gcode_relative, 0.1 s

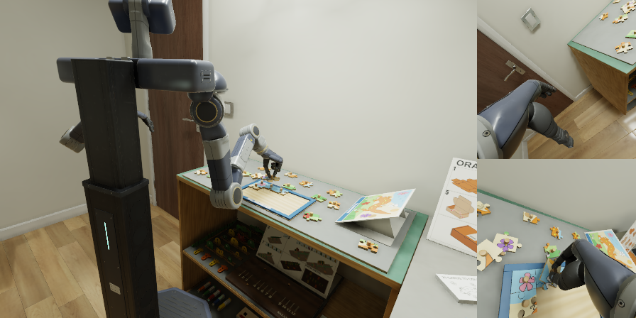R 430 -337 81, 3 -3 -100, 63 -77 4, 1, tips 15 34 124, 16 55 126, 6 45 63, -10 43 56, -22 41 51. L 401 410 193, 3 -2 -100, -91 42 -4, 96, tips 15 12 123, 21 -106 124, 4 -106 125, -13 -107 122, -28 -104 102. Base. Camera -618 -635 518, 86 39 -32, 42 -91 4

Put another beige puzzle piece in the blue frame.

T1 G91 G1 X-5.8 Y-14.4 Z0.2 A0.3 B0.0 C-7.5 S0.0
